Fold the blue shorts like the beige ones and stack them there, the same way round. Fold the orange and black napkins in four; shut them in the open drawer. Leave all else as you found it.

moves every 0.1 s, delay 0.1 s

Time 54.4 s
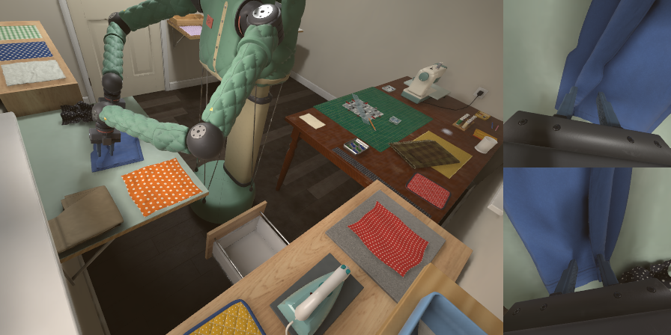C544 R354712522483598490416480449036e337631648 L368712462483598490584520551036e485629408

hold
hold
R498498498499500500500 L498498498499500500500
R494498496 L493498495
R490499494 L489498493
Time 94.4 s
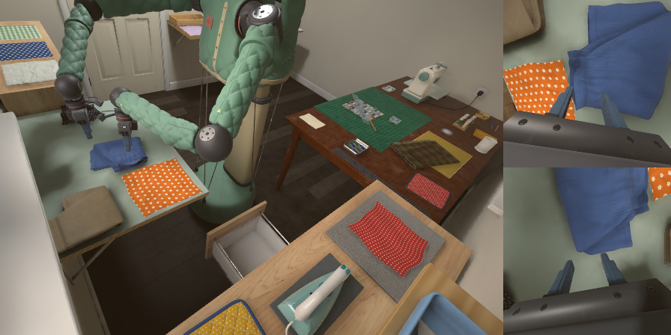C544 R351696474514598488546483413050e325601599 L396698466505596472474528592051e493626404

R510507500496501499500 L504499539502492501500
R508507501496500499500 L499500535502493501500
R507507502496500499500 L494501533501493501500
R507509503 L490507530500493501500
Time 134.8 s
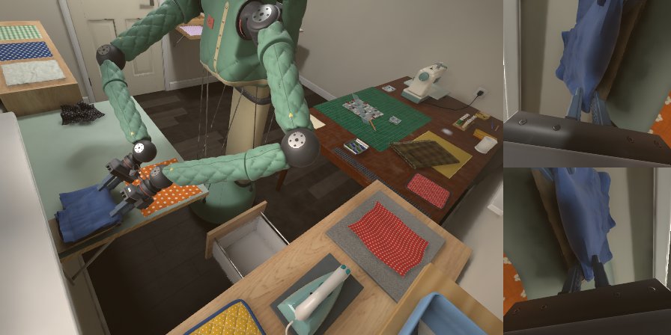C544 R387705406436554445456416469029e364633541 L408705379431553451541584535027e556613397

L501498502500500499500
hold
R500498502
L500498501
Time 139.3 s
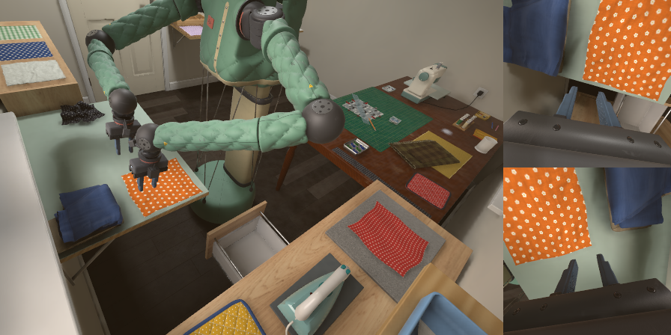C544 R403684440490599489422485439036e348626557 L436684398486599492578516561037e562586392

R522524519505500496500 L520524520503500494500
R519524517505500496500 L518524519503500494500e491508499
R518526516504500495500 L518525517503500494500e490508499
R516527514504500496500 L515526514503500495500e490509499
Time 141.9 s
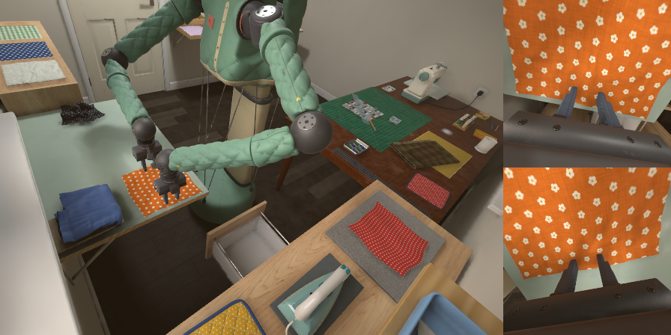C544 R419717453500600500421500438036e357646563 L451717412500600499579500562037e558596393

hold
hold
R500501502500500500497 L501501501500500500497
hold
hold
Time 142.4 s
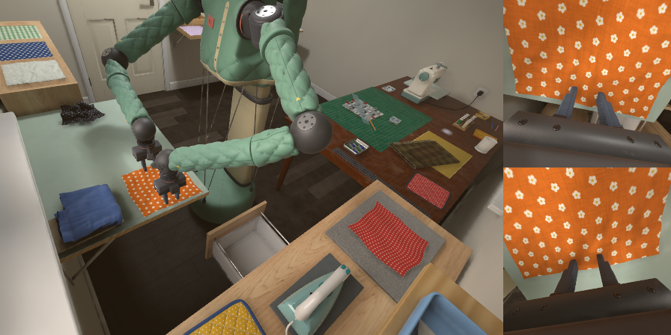C544 R419717453500600500421500438033e357646563 L451717412500600500579500562037e558596393

R500501501500500500497
L500500502
R500502501499500500497
R500501502 L500501501500500500497
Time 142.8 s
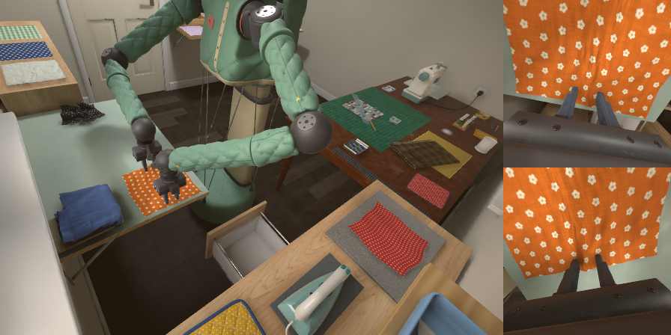C544 R419717453500600500421500438027e358646563 L451717412500600500579500562034e558596393

R500501502500500500497
L501501502500500500497
R500502501500500500497
L501500502500500500497
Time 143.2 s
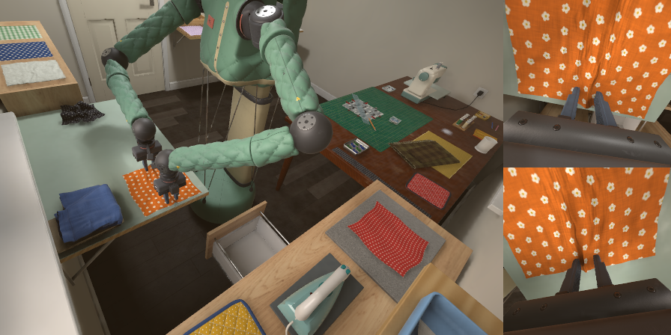C544 R419717453500600500421500438022e357646563 L451717411500600500579500562028e558596393

R500501502500500500497
L500501502500500500497
R500501502500500500497
R500502502 L501501502500500500497
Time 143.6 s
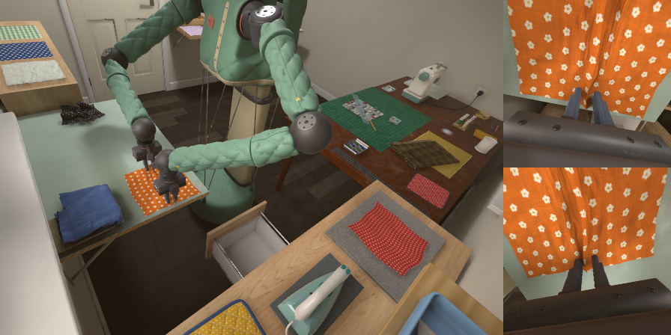C544 R419717453500600500421500438016e357646563 L451717411500600500579500562022e558596393

R500502502500501500497
L501501502500500500497
R500501502500500500497
L501501502500500500497
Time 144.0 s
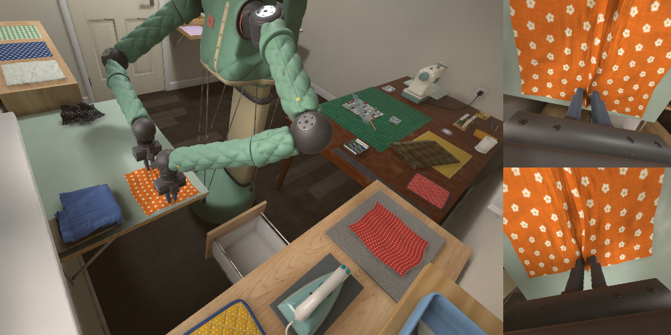C544 R419717453500600500421500439010e358646563 L451717412500600500579500562016e558596393

R500502502500500500497
L500501501500500500497
R499501501499500500497
L501501502500500500497
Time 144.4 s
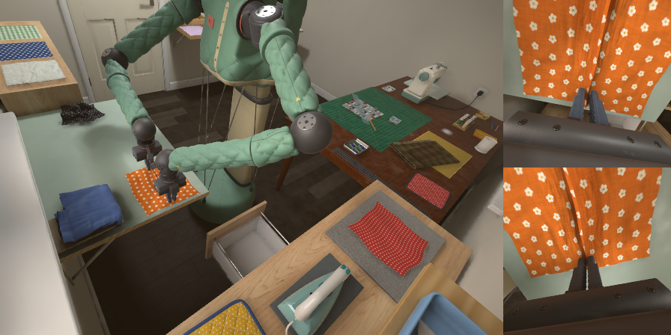C544 R419717453500600500421500438002e358646563 L451717411500600500579500562011e558596393

R499502502500500500500 L501501502
R500502502 L501501502500500500497
hold
R500501502500500500508
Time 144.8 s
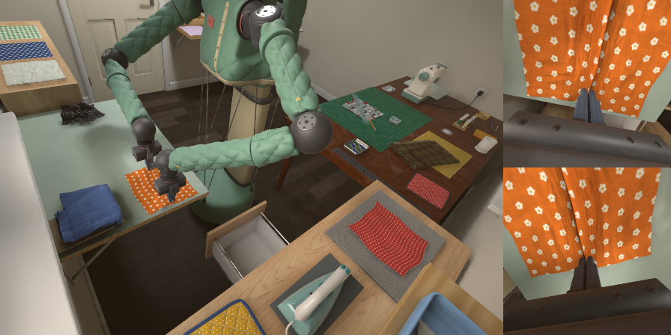C544 R419717453500600500421500438002e357646563 L451717411500600500579500562002e558596393

hold
hold
hold
R500502502
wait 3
R500496502500500500504 L501495502500500500497
R500489502 L501488502
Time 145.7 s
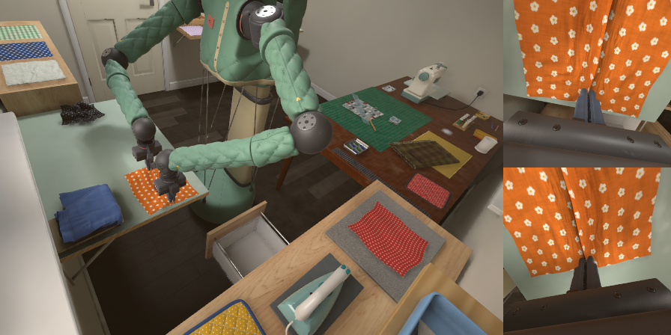C544 R419717453500600500421500438002e357646563 L451717411500600500579500562002e558596393

R500481501 L501480501
R500475502 L501475501500500500504
R500473502 L501473502
R499473502 L500473502
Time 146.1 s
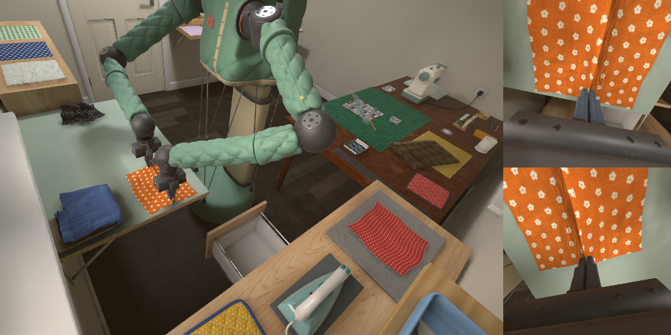C544 R419710453500600500421500438002e356644563 L452710411500600500579500562002e561594393

R500473502 L500473501
R499471501 L499471501
R498470501 L499471501
R497471501 L498471501
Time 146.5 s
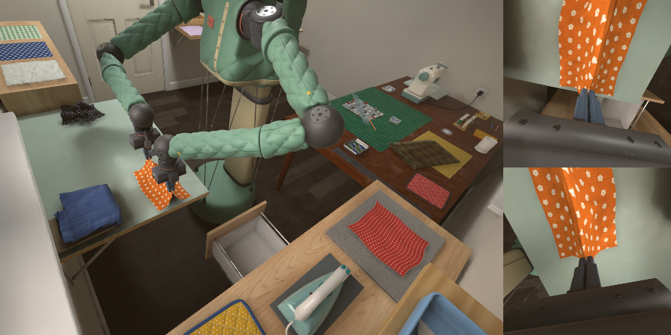C544 R419699454500600500421500438002e353640562 L451699412500600500579500562002e564590393

R497474502 L497473501e498491498
R497477502e496488494 L496476501
R495482502500501501500 L495482502
R492485502 L493486502499500501500
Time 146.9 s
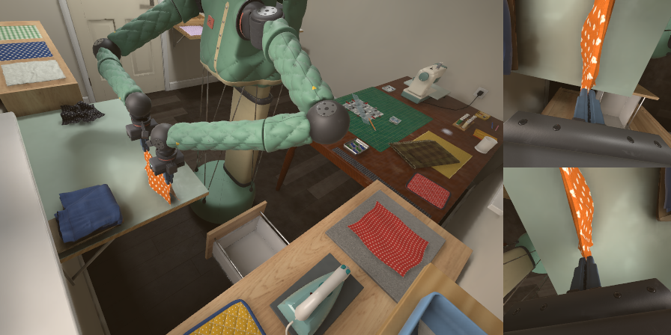C544 R417689454500600500421500438002e351635561 L450688412500600500579500562002e566586393

R487489504499500502500 L487489503498500503500
R480490504498500503500 L481489504498500503500
R475491505497500503500 L476491505498500503500
R472492506497500503500 L472492506497500503500
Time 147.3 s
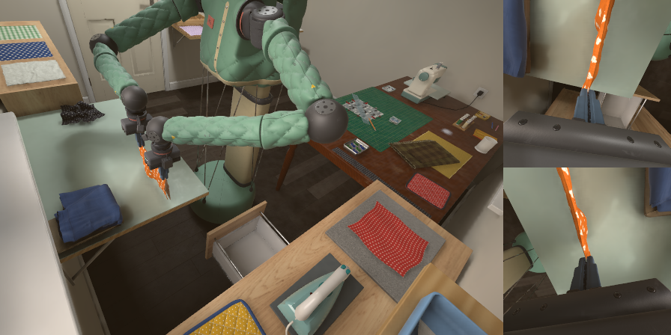C544 R412684454497600498421497439002e348631563 L445684412497600498579503562002e563586392

R470494507498500503500 L470494507497500503500
R472495507498500503500 L471495507498500503500
R473497507498500503500 L474496506498500503500
R475498506498500503500 L476497506498500503500
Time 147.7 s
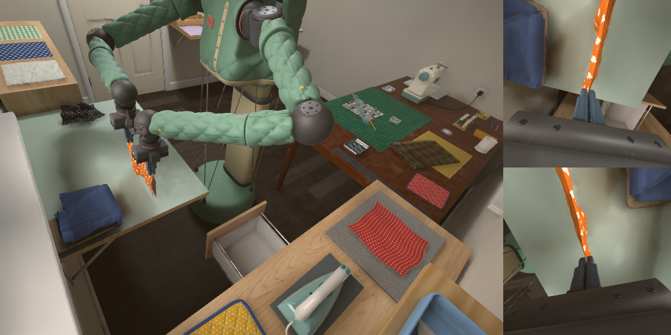C544 R400682456493600495421491439002e343628570 L433682414493600495578509561002e554587390

R476498507498500503500 L477499507497500502500
R477498507498500503500 L476499507497500502500
R476499508498500503500 L476499507498500503500e472504498
R476500508498500502500 L476499507498500503500
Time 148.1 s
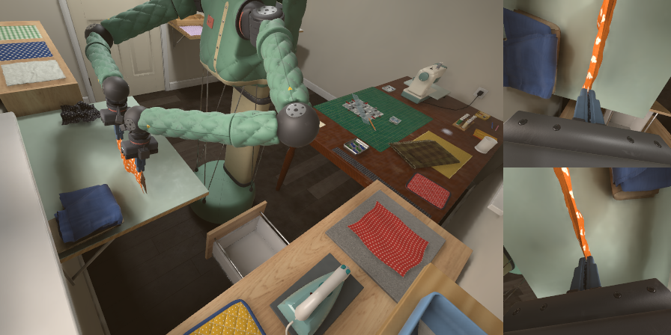C544 R389682458489599492422486439002e339626576 L422682416490599492578513561002e544590389

R476501508498500502500 L476500508498500503500
R476501508498500503500 L477501508498500503500
R481501507498500503500e496496508 L482501507498500502500
R487500506e497496505 L487500505498500502500
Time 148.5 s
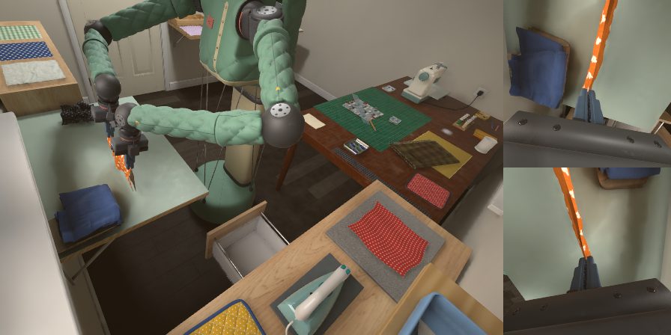C544 R379682461486598489422482440002e336624583 L412682419486598489577518561002e535591389

R494499504 L494499504499500501500
hold
hold
hold
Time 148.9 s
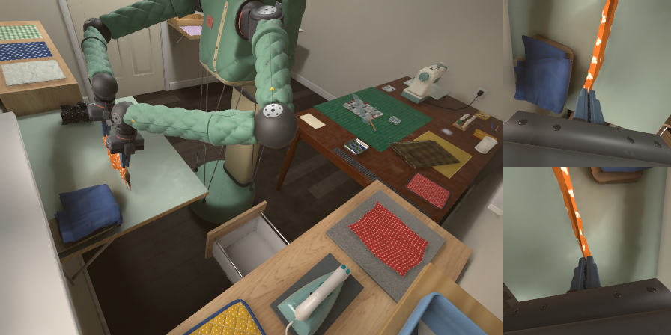C544 R375683462485598488422481440002e335623585 L408683420484598488577520560002e532592389

hold
hold
hold
hold
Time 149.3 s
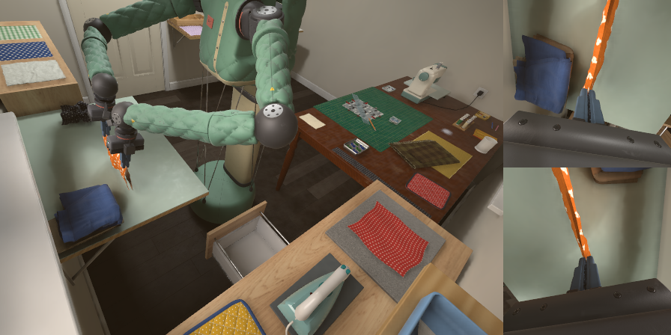C544 R375683462485598488422481440002e335623585 L408683420484598488577520560002e532592389

hold
hold
hold
hold
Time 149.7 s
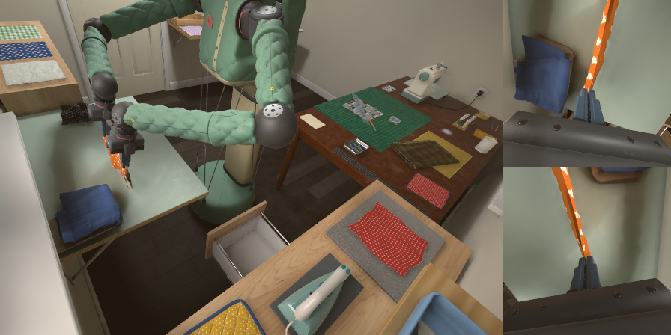C544 R375683462485598488422481440002e335623585 L408683420484598488577520560002e532592389

hold
hold
hold
R501502503499500502500 L501502503499500501500
R503506505498500503500 L502506505498500503500
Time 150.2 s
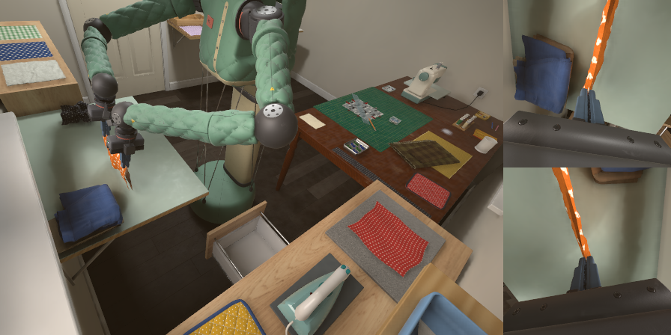C544 R375683462484598488422480440002e335623585 L408683420484598488577520560002e532592389

R504509508497500505500 L504509507496500504500
R505510509496500505500 L506510509496500505500
R507511510495499505500 L507511509496500505500
R508511509496499505500 L508511509496500505500
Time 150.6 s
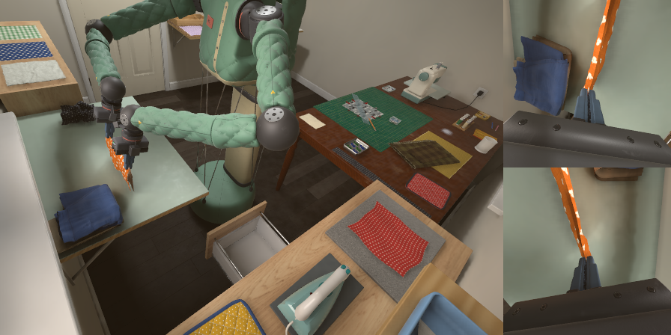C544 R377687465478596483424473441002e335625587 L410687423478596483576527559002e534594389

R509510509496500506500 L508509509495500505500
R509509509496501506500 L510509509496500505500
R510509509496500505500 L510508509496500505500
R511508509496500505500 L511508509496500505500
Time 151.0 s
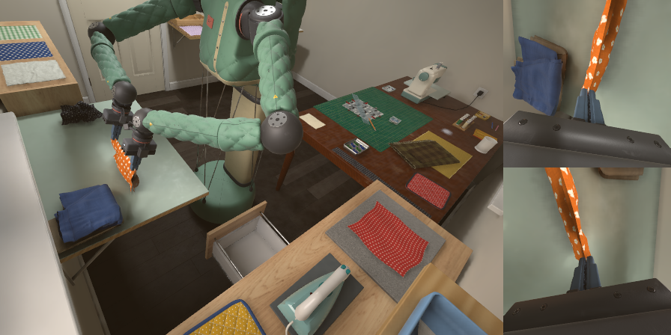C544 R381692468471593477427463443002e336628590 L414692426472593478574536557002e538598390

R511507509496500505500 L511508509496500505500
R511508510497500505500 L511508509496500505500
R511509509497500505500 L511508509496500505500
R510509509496500505500 L511508509496500505500e504507502
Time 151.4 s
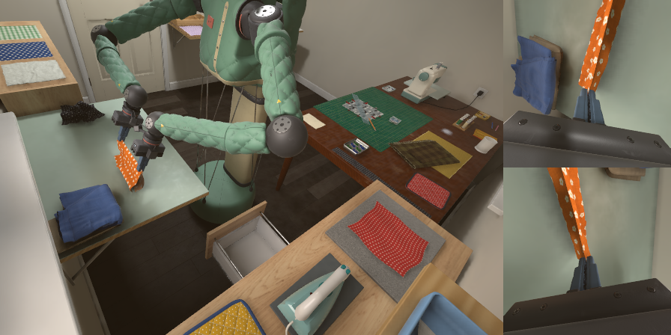C544 R385696471464589473430455445002e337632592 L418696429465590473571544555002e542601391

R511509509496500505500 L511509509496500505500
R510509509496500505500e504507500 L510509509496500505500
R510508509497500504500 L511509508496500504500
R510509509497500504500 L511509508496500504500
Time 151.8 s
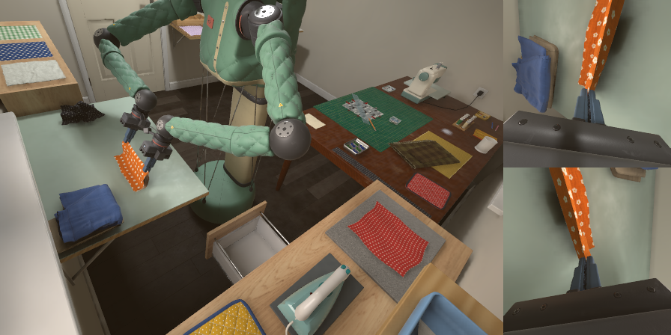C544 R389700474458585468433447448002e339636593 L422700433459585468567552552002e545604392

R510509509496500505500 L510509509497500505500
R510509509496500505500 L510509509497500505500
R510509509496500505500 L511509509496500505500
R510509509497500505500 L511508509496500505500
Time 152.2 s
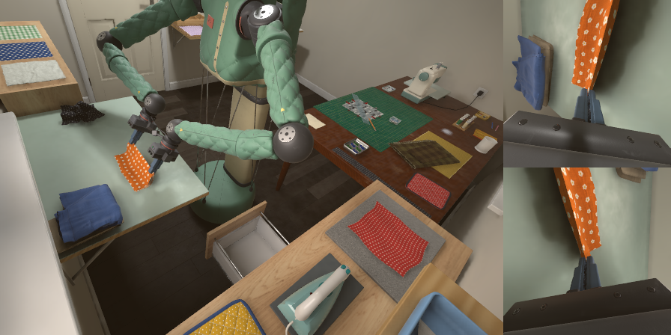C544 R394704478453580463437441451002e341639594 L427704436453581464564559550002e549608394

R510509509497500505500 L510509509496500504500
R510508509496500504500 L510509508496500504500
R511509510496500504500 L510508509496500504500
R511509510497500504500e505507498 L511508509497500504500
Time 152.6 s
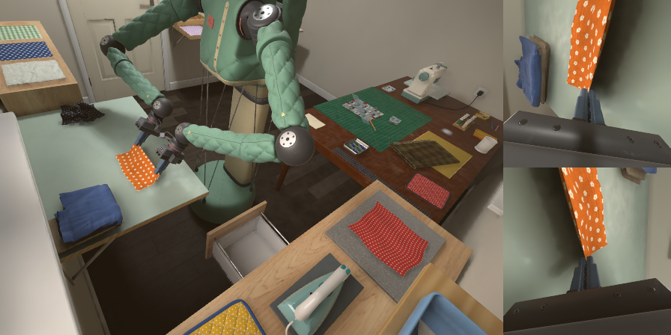C544 R398709481448575459441434454002e344644595 L431709439448576460560565546002e552613396

R511508509497500504500 L511508509497500504500
R510508508497500504500 L511508509497500504500
R508507508498500503500 L509506508497500503500
R506505507499500502500 L506504506498500502500e498504501
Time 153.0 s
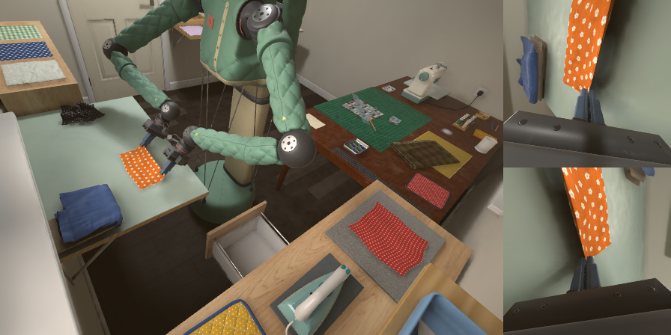C544 R402713484444570456445429456002e346647596 L435712442444571457556571543002e555617398

R503501504499500501500 L503502504
hold
hold
hold
hold
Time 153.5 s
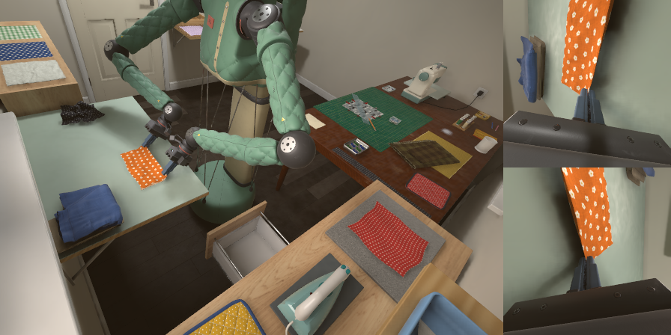C544 R403714485443569456445428457002e347649596 L436714443444570456555572543002e555618398

R500499501500500500517 L501498501500500500517
hold
hold
L500498501
R501499502
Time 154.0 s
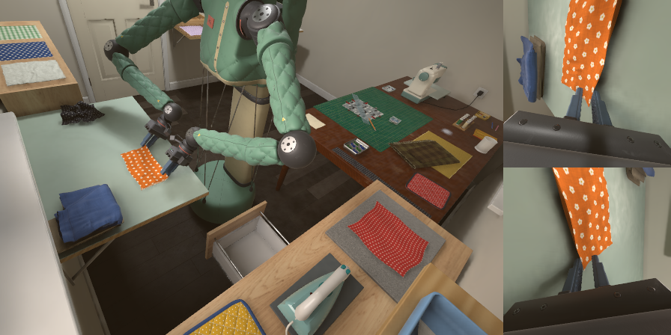C544 R403714485443569456445428457019e347649596 L436713443444570456555572543019e555618398

hold
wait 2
R501498502
L501498502
R500498501500501500500
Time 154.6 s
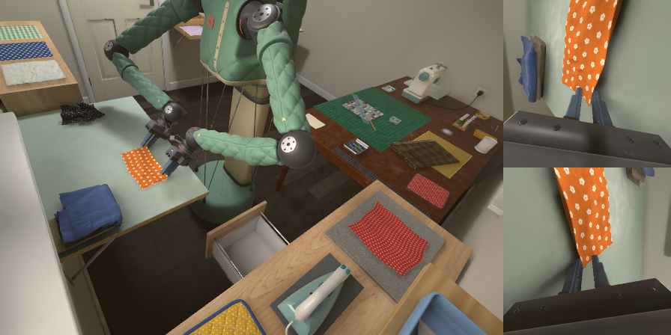C544 R404713486443569456445428457019e347649596 L436713443444570456555572543019e555618398

R500498501 L501498501
hold
hold
L500498502500499501500
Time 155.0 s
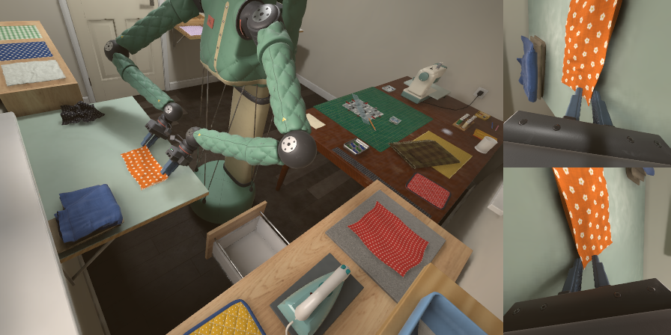C544 R404713486443570456445428457019e347649596 L437713443444570456555572543019e555618398

R501498501
hold
L501498501
hold
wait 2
